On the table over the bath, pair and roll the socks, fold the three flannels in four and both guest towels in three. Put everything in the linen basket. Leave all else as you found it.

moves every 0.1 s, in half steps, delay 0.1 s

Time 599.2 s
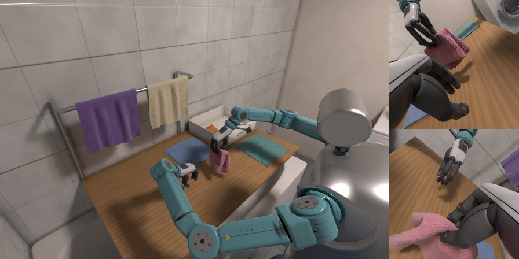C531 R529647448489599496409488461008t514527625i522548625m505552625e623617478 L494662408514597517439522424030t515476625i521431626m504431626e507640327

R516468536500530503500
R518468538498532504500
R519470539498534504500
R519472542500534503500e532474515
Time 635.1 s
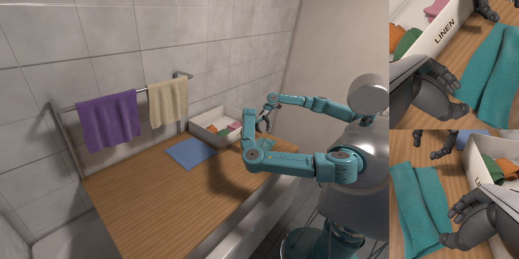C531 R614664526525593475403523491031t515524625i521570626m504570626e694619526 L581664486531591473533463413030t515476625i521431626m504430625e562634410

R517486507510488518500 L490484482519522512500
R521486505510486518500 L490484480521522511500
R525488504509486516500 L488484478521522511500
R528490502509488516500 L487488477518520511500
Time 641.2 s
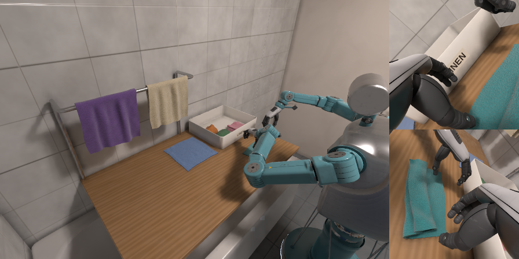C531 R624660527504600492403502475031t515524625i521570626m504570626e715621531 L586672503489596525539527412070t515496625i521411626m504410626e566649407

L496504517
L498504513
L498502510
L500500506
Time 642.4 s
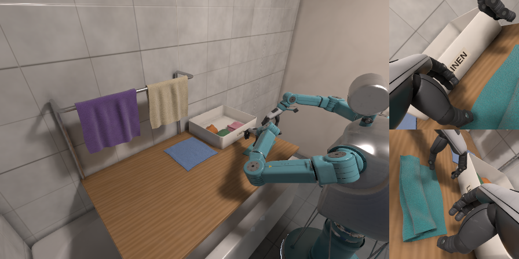C531 R624662526501600496400500492046t515516625i521578626m504578626e720621531 L587669498491598519543521412051t515487625i521421626m504420626e565647406

R502518482505532506500e517494501 L517492447488492495500i500503499m500502499
R502520482504532504500 L520498450489490494500t500500499i500501500
R504524480501534501500 L522506453489488494500t500499500i500501500
R504524478500534500500 L524510455489488494500t500499500i500499500
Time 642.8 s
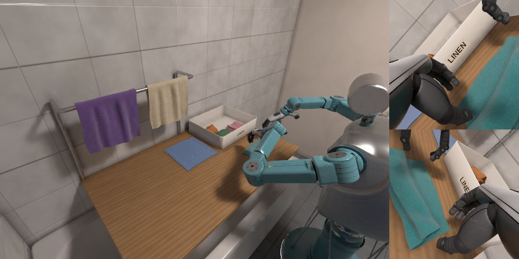C531 R625666522497600501401497516047t515516625i521578626m504578626e722621531 L591668486494599511550513414049t515486624i521423626m504422625e564646404

R503524476500530500500 L522514459490488495500
R501520480501526501500 L520518466492490494500
R502518485500520500500 L517516474493492495500
R502514487500514500500 L512512484
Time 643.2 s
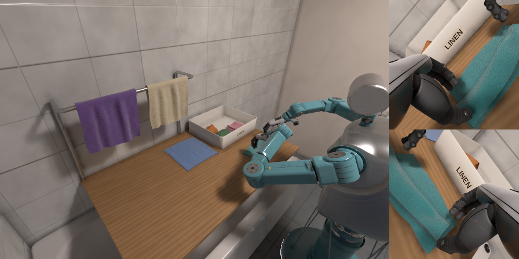C531 R625671518496600502407496537047t515516625i521578626m504578626e720624531 L596671478498600505557505418048t515485625i521422625m504422625e565649403

R500506494500508500500 L506506492497498500500
hold
R500500500
hold
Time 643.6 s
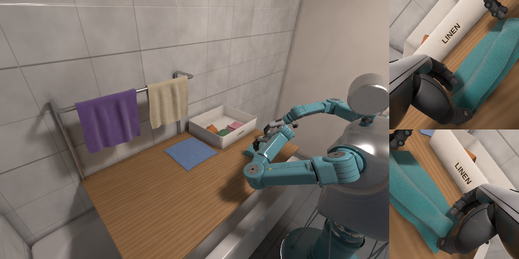C531 R626672517497600502409496542047t515516625i521578626m504578626e719625531 L597672476498600503558504419048t515485625i521422625m504422625e565649403

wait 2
R496506501t500502500i500498500m500498500 L500506503t500498500i500501500
R490512501 L498512504499500499500t500494499i500504500m500501500
R486520499499500499500 L495518507t500498500i500501500m500500501
R484524501 L494524508499500499500t500495499i500503499m500502500
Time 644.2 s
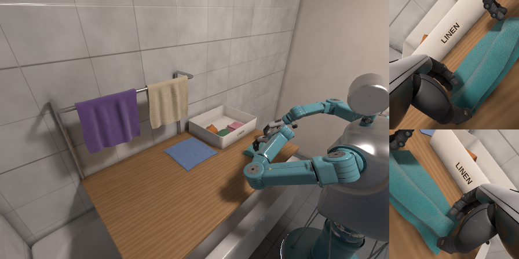C531 R624674517497600501409497541044t515517625i521576626m504576626e717626530 L596674477498600502558503419043t515482624i521424625m504423625e566650403

R487528501500500497500 L497528505t500501500i500499500m500501500
R494530500 L500530503
R500524500 L500524500
R500514500 L500514500
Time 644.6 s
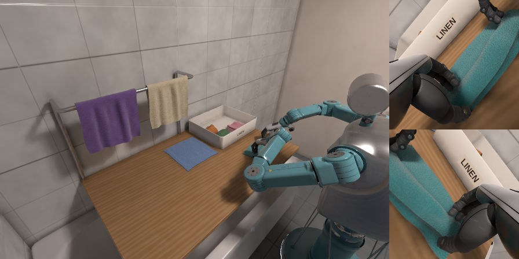C531 R622680517499600501409498541044t515518625i521576626m504576626e715629530 L596680478499600502558502419043t515482624i521424625m504423625e566653402

hold
L500502500499500499500
R500502500m500501500
hold
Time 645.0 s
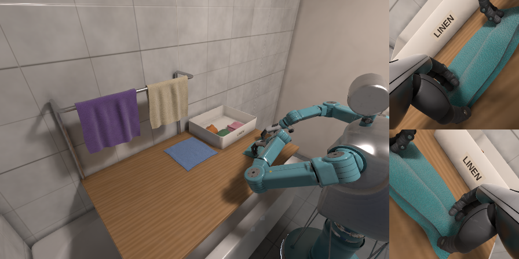C531 R622681517498600501409498541043t515518625i521576626m504576626e715630530 L596681478499600501558502419044t515482624i521424625m504423625e567653401

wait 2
R499500501t500505500i500495500m500495500 L500500503t500496500i500505500m500505500
R496500501 L498500504501500501500
R494500503t500505500i500494500m500495500 L497500505t500496500i500505500
R494500503t500505500i500494500m500495500 L496502504t500496500i500505500m500504500
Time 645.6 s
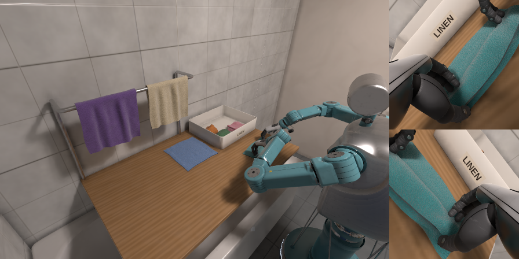C531 R622681517498600501409498542036t515521625i521572626m504572625e715630530 L596681478499600502558502419036t515479624i521428625m504428625e567653402

R494500503500500503500t500505500i500494500m500495500 L496500504i500505500m500504500
Rt500505500i500494500m500495500 L496500504501500501500t500496500i500505500m500504500
R497502503t500506500i500494500m500495500 L498500504t500496500i500505500m500504500
R494500503t500506500i500494500m500495500 L498500504t500496500i500505500m500504500
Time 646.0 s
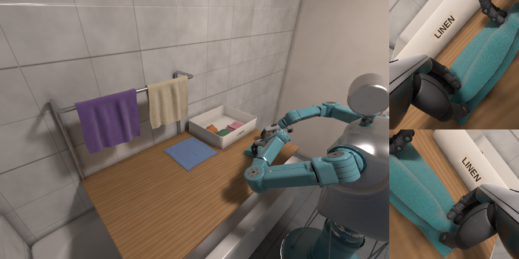C531 R621681518497600501409497542024t515526625i521565626m504566625e714630530 L595681479498600503558503419027t516475624i521433625m504432625e567653402

R494500503501500501500t500506500i500493500m500494500 L496500504t500496500i500505500m500504500
R494500503t500506500i500493500m500494500 L496500504t499496500i500506500m500504500
Rt500507499i500493499m500494499 L496500504501500501500t499496500i500506500m500504500
R494500503t500507499i500492499m500494499 L497500505t500495500i500506500m500504500e497494500
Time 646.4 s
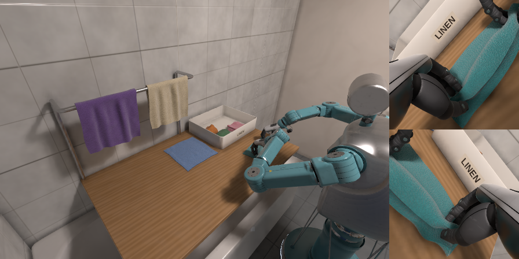C531 R620681518496600502409496542012t515532625i521558626m504560626e714630529 L594681480498600503558503419018t515471624i521439626m504437625e567652402

R494500503501500501500i500492499m500494500 Lt500495500i500507499m500505500e497494500
R494500503t500503499i499492499m500494500 L498500504503500500500t500495500i500507499m500505500
R497502503i499496499m500493499 L497502505t500494500i500506500m500505500
R496502504m501492499 L496502504t500494500i500505500m500505500
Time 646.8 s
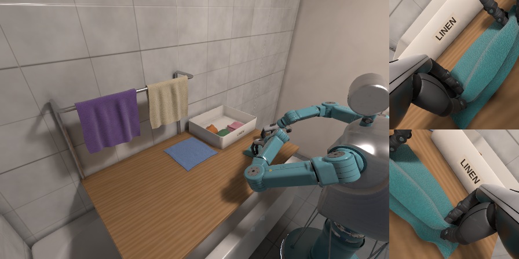C531 R618681519496600502409495541009t515530626i521553626m504556627e713630529 L594680481497600504558505419007t515467625i522446626m504442625e566652402

Rm501492499 Lt500493500i499507499m500505500
Rt500509498i500496499m501497498 Lt500491499m500506500
R500500500t500515497i500493498m500496497 Lt500496498i499503499m500506499
Rt500517496i499492497 Li500502499m500507499
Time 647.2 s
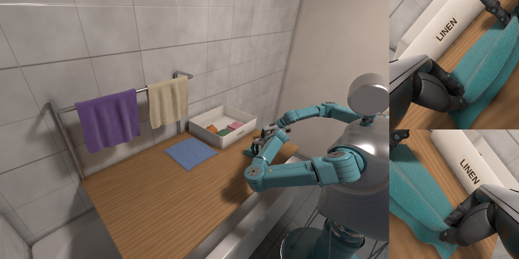C531 R618681519496600502409495542009t516528626i521550626m504553627e713630529 L593680482497600504558505419003t515465626i521448626m504446627e566652402

Lt500490497i500504498m500503498
Rm500495497 Lt501485497i499506498m500503498
Lt501484496m500503497
Li499508497
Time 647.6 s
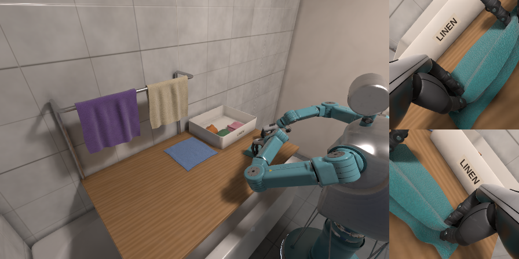C531 R618680519496600502409495542007t516529626i521550625m503553626e713630529 L593680482497600504558505419001t515464626i521448626m504448626e566652402

Rm501495498
hold
hold
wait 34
R500496500497500497500 L499496501497500497500
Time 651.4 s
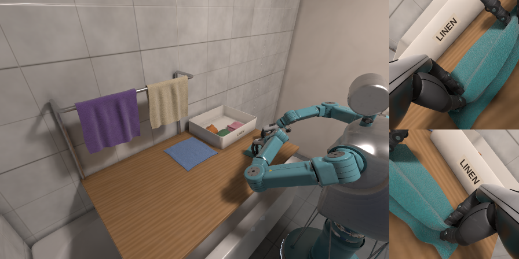C531 R618680519496600502409495542007t516529626i521550625m504553626e713630529 L593680482497600504558505419001t515464626i522448626m504448626e566652402

R500490500495500494500 L499490501493500493500
R501482501492500491500e491476502 L497482503489500488500
R501476501489500488500 L496476501488500487500
R500474503485500484500 L494474503485500484500
